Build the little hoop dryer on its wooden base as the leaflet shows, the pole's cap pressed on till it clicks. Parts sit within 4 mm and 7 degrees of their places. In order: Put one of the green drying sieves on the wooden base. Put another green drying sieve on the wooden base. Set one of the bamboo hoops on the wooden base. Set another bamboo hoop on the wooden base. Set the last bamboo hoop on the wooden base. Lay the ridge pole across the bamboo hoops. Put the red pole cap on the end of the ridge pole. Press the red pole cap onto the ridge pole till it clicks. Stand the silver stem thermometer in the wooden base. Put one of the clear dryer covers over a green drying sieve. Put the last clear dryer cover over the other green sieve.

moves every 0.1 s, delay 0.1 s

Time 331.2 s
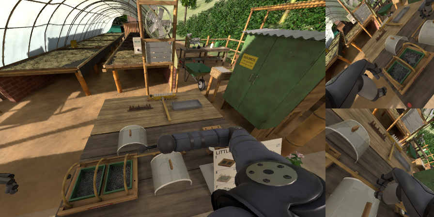C539 R504643332515599497487505599005t515537625i524557625m506556625r490542556l478542551e580598323 L384599271500600500488500401029t515475624i524431625m506431625r490460566l478461560e381596183 E472538

R485513494502500499500e482510501
R491507498
R497502500500500500500
hold
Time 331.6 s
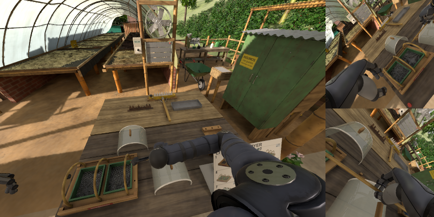C539 R498648329517599503488499599005t515537625i524557625m506556625r490542556l478542551e572604322 L384599271500600500488500401029t515475624i524431625m506431625r490460566l478461560e381596183 E472538

hold
hold
hold
R501500500499495502500
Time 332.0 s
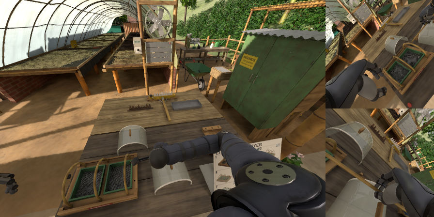C539 R498648329517599503488499599005t515537625i524557625m506556625r490542556l478542551e572604322 L384599271500600500488500401029t515475624i524431625m506431625r490460566l478461560e381596183 E472538

R502500499498491504500
R503500499498493503500
hold
hold
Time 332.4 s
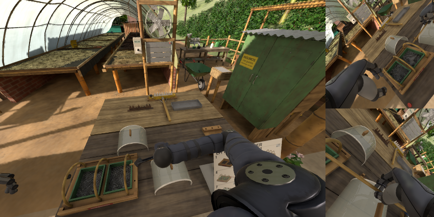C539 R499648328513599502479500598005t515537625i524557625m506556625r490542556l478542551e577602322 L384599271500600500488500401029t515475624i524431625m506431625r490460566l478461560e381596183 E472538

hold
hold
hold
R494501499
